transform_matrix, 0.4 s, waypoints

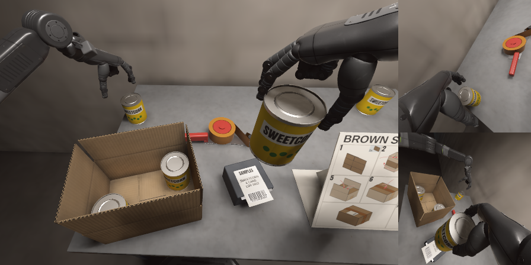R 311 -114 418, 5 6 -100, 58 81 8, 78, tips 14 1 124, 23 95 126, 6 94 125, -10 43 56, -22 42 51. L 571 318 238, -6 2 -100, -87 49 6, 92, tips 15 7 124, 24 -100 125, 6 -101 125, -10 -40 66, -22 -39 59. Base. Head 5 47. Camera 100 7 597, 64 6 -77, 9 -100 0
right matrix: -0.810 0.584 0.047 0.311 0.586 0.808 0.063 -0.114 -0.002 0.078 -0.997 0.418; gripper: 0.078; thumb: 0.014 0.001 0.124; index: 0.023 0.095 0.126; middle: 0.006 0.094 0.125; ring: -0.010 0.043 0.056; little: -0.022 0.042 0.051
left matrix: -0.487 -0.872 -0.059 0.571 -0.874 0.486 0.020 0.318 0.011 0.061 -0.998 0.238; gripper: 0.092; thumb: 0.015 0.007 0.124; index: 0.024 -0.100 0.125; middle: 0.006 -0.101 0.125; ring: -0.010 -0.040 0.066; little: -0.022 -0.039 0.059
base: 0.000 0.000 0.000
head: 0.089 0.820

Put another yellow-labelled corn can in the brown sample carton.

right matrix: -0.854 0.519 0.044 0.317 0.521 0.851 0.074 0.046 0.001 0.086 -0.996 0.403; gripper: 0.063; thumb: 0.016 0.031 0.123; index: 0.022 0.081 0.127; middle: 0.006 0.081 0.124; ring: -0.011 0.043 0.055; little: -0.021 0.042 0.051
left matrix: -0.428 -0.899 -0.093 0.614 -0.904 0.426 0.037 0.333 0.007 0.100 -0.995 0.223; thumb: 0.015 0.006 0.124; little: -0.021 -0.040 0.059
